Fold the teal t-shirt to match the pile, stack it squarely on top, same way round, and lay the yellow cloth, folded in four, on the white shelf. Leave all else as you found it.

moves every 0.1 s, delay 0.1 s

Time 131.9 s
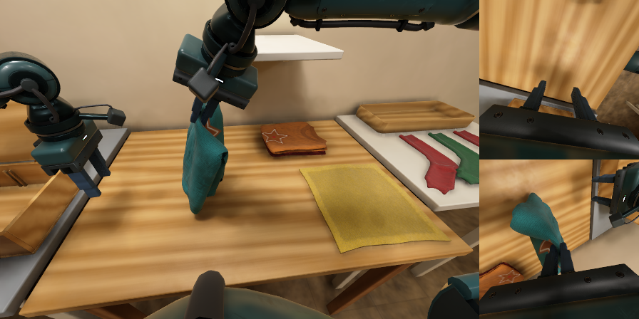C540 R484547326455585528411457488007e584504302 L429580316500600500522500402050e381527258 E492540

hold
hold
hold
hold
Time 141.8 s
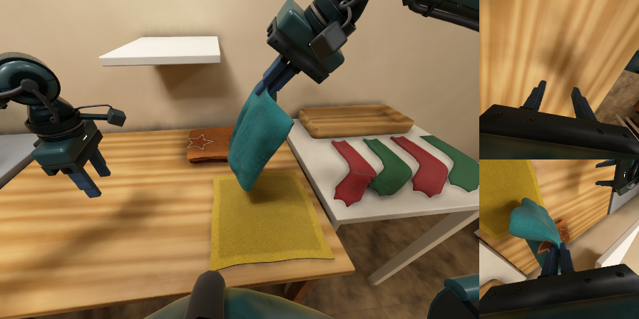C541 R516539338445579528417445490007e611517293 L429580316500600500522500402050e381527258 E492540

R515500513500500502500
R515501515500500502500
R515502517500500502500
R514501518500500502500
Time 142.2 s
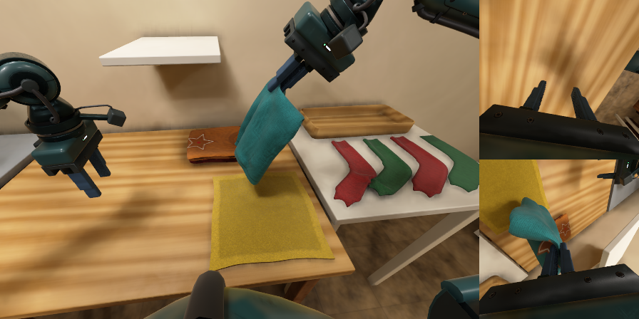C541 R521539344443577527418443489007e614521292 L429580316500600500522500402050e381527258 E492540

R513501519500500502500
R512502520500500502500
R511502521500500502500
R510502522500500502500
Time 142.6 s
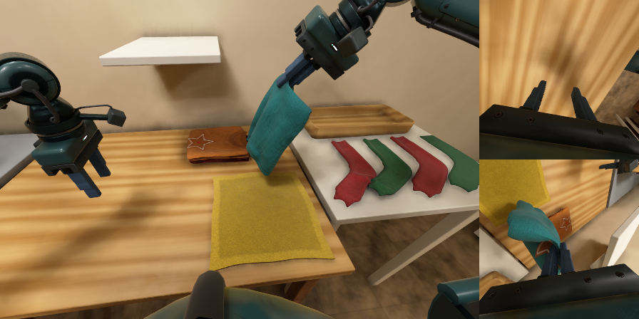C541 R527540354440575527420440489006e614524293 L429580316500600500522500402050e381527258 E492540

R508502522500500502500
R506503521500501503500e495502506
R504503521e494500506
R503503520500500502500e492500508
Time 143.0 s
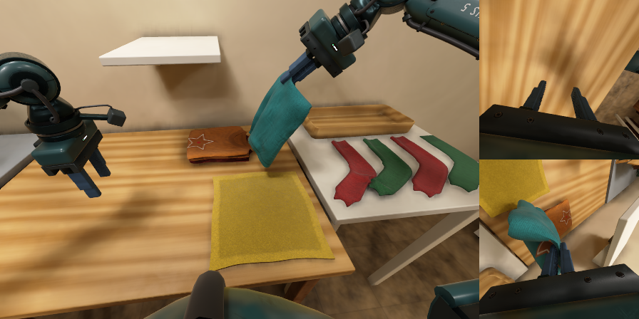C541 R529541362438574527422438490006e612525295 L429580316500600500522500402050e381527258 E492540

R501503520
R500503520500500502500
R499503520500500502500
R499504520500500502500
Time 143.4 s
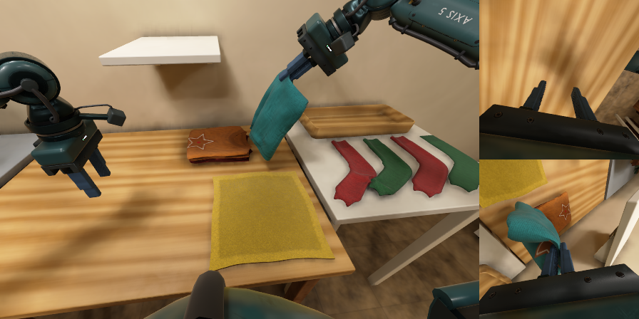C541 R529542371436572526424436490006e608526299 L429580316500600500522500402050e381527258 E492540

R499505521500500502500
R499505521500500502500
R499505521500500502500
R499505521500500502500
